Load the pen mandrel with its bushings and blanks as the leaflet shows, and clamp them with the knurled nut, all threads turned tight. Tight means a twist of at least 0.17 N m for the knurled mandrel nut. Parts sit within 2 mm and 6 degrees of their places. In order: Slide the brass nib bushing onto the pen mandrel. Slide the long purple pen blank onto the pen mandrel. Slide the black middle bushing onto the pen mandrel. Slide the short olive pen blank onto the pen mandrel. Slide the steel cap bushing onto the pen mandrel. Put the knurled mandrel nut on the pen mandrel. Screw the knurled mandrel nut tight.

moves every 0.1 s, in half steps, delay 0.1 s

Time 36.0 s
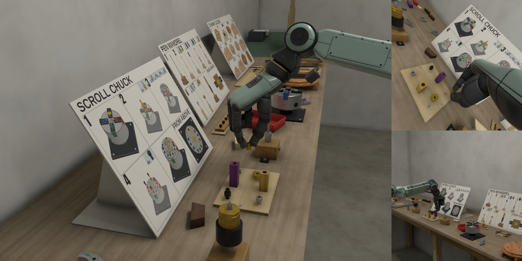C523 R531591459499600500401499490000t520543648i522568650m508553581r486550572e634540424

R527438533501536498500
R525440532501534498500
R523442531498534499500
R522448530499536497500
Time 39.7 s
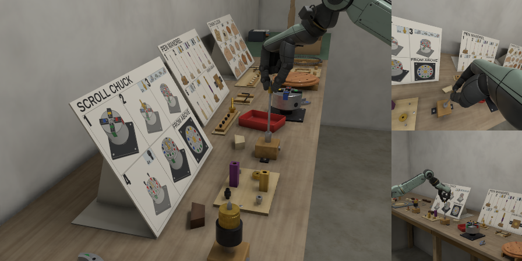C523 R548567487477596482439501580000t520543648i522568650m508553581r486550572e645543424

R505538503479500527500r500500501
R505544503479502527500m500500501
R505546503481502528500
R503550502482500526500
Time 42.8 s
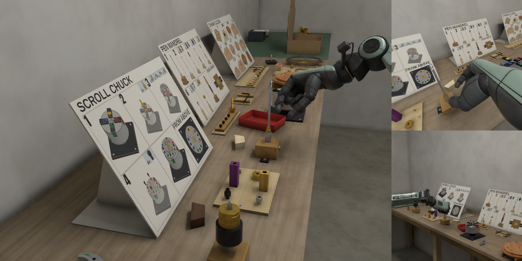C523 R561584491439572466452501588017t519531649i520582650m508552589r486548579e662548415

R492466448499532497500
R484478446499530497500
R482486445500528496500
R477492441502528497500
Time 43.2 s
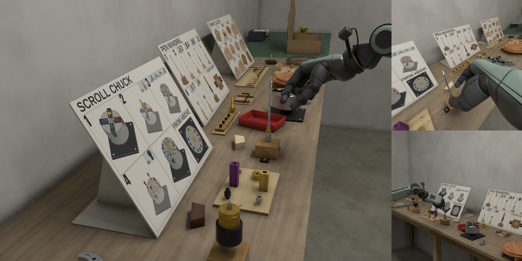C523 R560576481435574482476502597017t519531649i520582650m508552590r486548580e669549404

R474496439501528498500
R469502439499526497500
R465508439499526497500
R460514436499526497500
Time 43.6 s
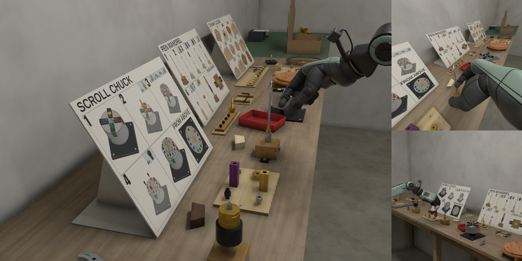C523 R554575469435576497497501600017t519531649i520582650m508552590r486548580e671549402

R454520430499526497500
R449526426499526497500
R445532424499526497500
R441534424499526495500
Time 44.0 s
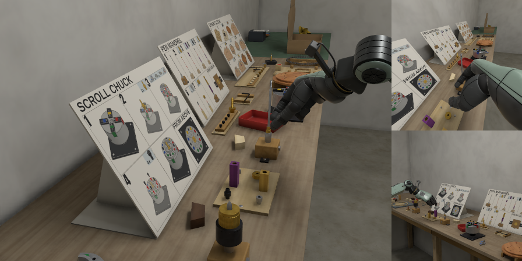C523 R545579454437577511518501598017t519531649i520582650m508552590r486548580e663548404

R441538436499524495500
R445542452499522497500
R457540474498514499500
R472530492498508499500
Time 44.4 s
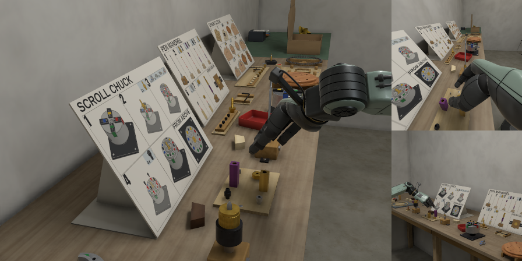C523 R532588441442578523537500593017t519531649i520582650m508552590r486548580e643545401

R487516502
hold
R502500501
hold
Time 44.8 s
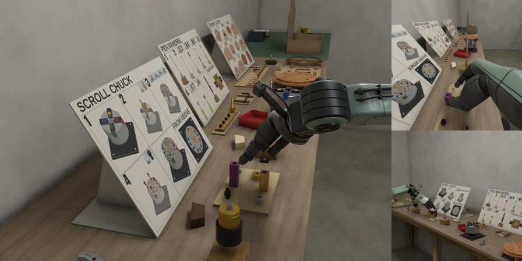C523 R528592440443578525540500592017t519531649i520582650m508552590r486548580e637543401

R499502502
R490514505
R481526507
R479530508
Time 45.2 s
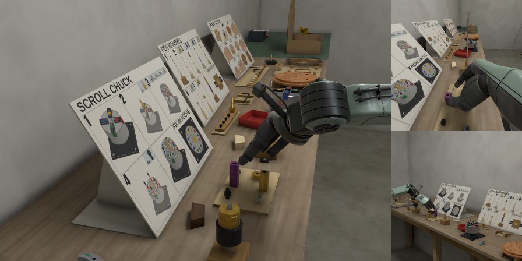C523 R528593440443578525540500592017t519531649i520582650m508552590r486548580e636543401

R479530508
R481524507
R487518506
R493510503
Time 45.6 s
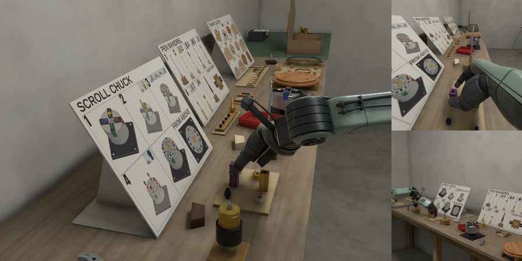C523 R523600442443578525540500592017t519531649i520582650m508552590r486548580e630540401

hold
hold
hold
Rt500504500i500498500
Rt500507500i500495500
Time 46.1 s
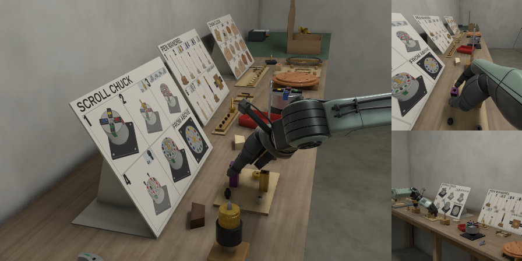C523 R522601442443578525540500592017t519531649i520582650m508552590r486548580e629540401

Rt500507499
Rt500507500i500494500
Rt501505500i501494500
Rt500504500i501494500
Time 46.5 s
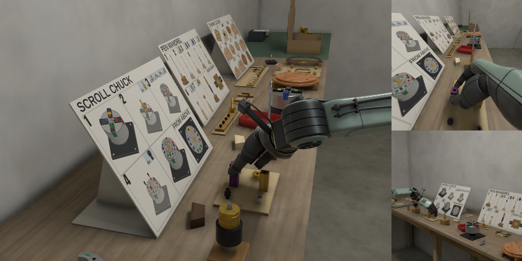C523 R522601442443578525540500592008t519538649i521577650m508552590r486548580e629540401

Rt500501499i500498499
Rt501508498i501493498m500500499r500500499
Rt501515495i502487495m500499496r500500496
Rt502519494i503483494
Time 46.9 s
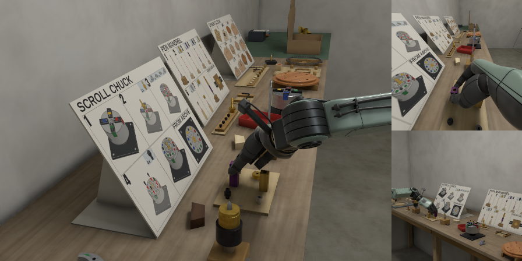C523 R522601442443578525540500592005t519539649i521574650m508552590r486548580e629540401

Rm500500496r500500496
Rm500500496r500500497
Rm500500496r500500497
Rm500500496r500501497
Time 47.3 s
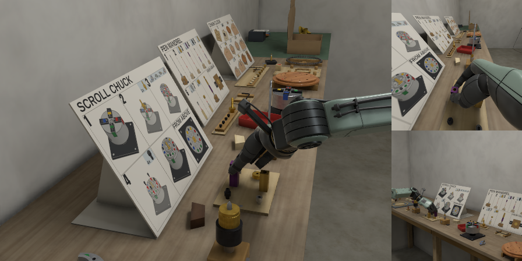C523 R522601442443578525540500592002t520541648i521573650m508552585r486548575e629540401

Rm500500496r500501497
R501496503
R501474503m500500496r500501497
R502450504
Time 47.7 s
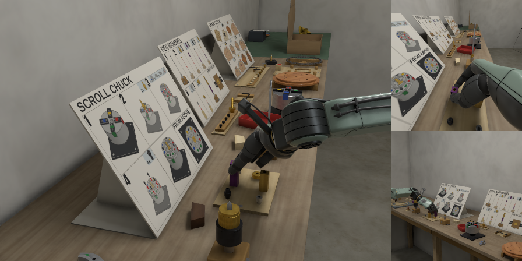C523 R522601443443578525540500592002t520541648i521573650m508552580r486549571e629540401

R509428515
R517414527501498498500m500502498r500501498
R521404534500496500500
R524406541
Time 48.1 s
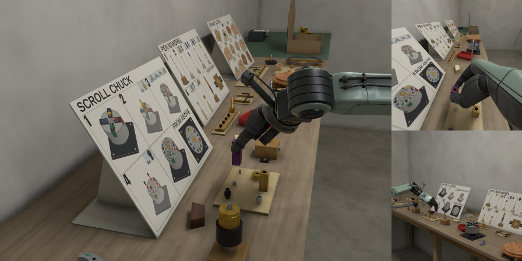C523 R524586446443579524539500592003t519541648i521573650m508553577r486550569e633542402

R529410548500498500500
R534416556503496499500
R537422562
R541428567502498501500
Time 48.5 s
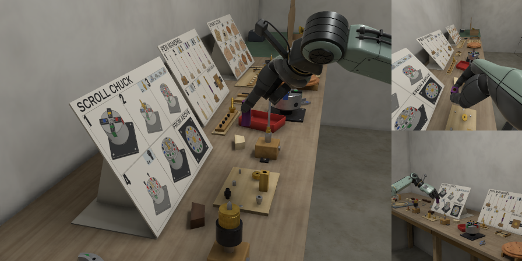C523 R530566456443579522536500593003t519541648i521573650m508554576r486551567e639544406

R545436572500498500500
R546444578502498501500
R546460578502498501500
R546476575503498499500
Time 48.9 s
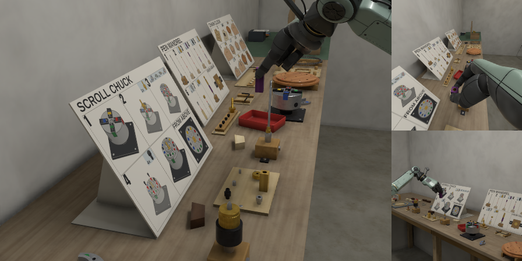C523 R540551472442579521534500594003t519541648i521573650m508554576r486551567e642544410

R538490561503498499500
R526500542
R512502519
R502500504
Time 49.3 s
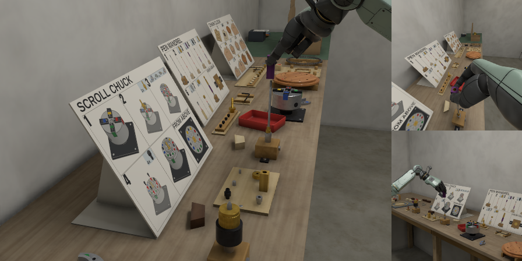C523 R549548485442579521533499595003t519541648i521573650m508554576r486551567e646545413

hold
hold
R500500500499504502500
R500504500499508502500
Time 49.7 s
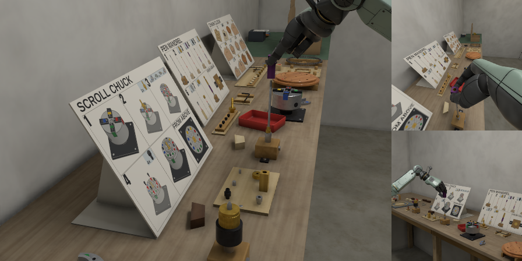C523 R549548486442578521533499594003t519541648i521573650m508554576r486551567e646545413

R498508499499508502500
R498512499
R500512500
R500512500
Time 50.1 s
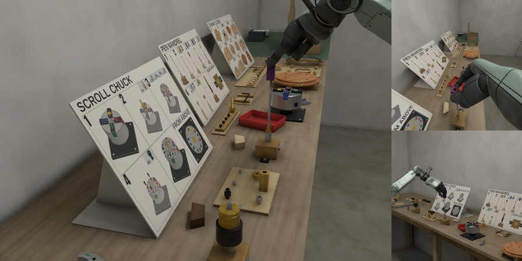C523 R549550486442578523537500593003t519541648i521573650m508554576r486551567e645545413

R500508500
hold
hold
hold
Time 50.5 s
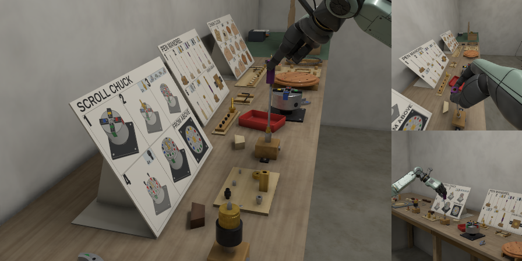C523 R549552486442578523537500593003t519541648i521573650m508554576r486551567e646545413

R501516498
R502536501
R502556501
R500568500
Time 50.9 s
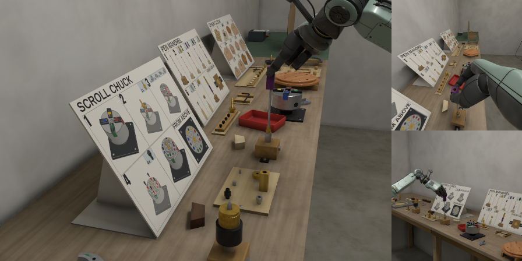C523 R549557486442578523537500593003t519541648i521573650m508554576r486551567e647546412

R500574500
R500574500t503518494r500501500
R503566499
R503554499
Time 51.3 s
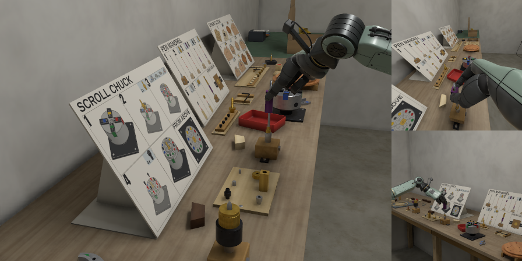C523 R549574486442578523537500593003t520541648i521573650m508554576r486552567e651547411

R502540501
R502528504
R502516504
R502510501
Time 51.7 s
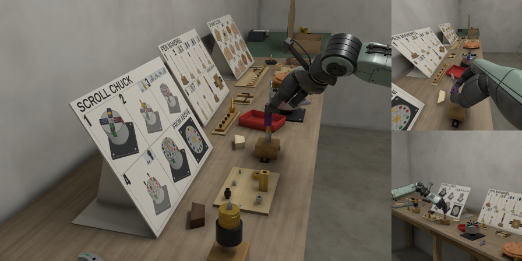C523 R549582486442578523537500593004t520540649i521573650m508554576r486552567e653547410

R500504500
R498502496
R498502492
R496504491
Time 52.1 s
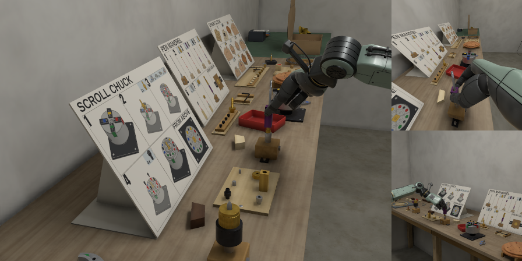C523 R549582486442578523537500593003t520541648i522573650m508554576r486552567e653547410

R498506496
R499504502
R502504504
R502504504
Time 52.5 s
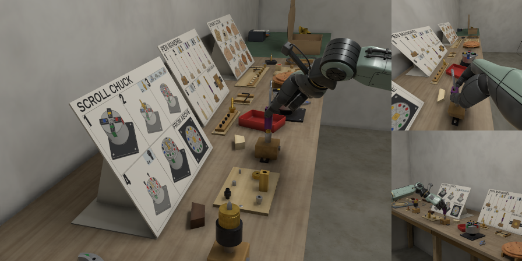C523 R549583486442578523537500593003t519541648i521573650m508554576r486552567e653547410

hold
hold
hold
hold
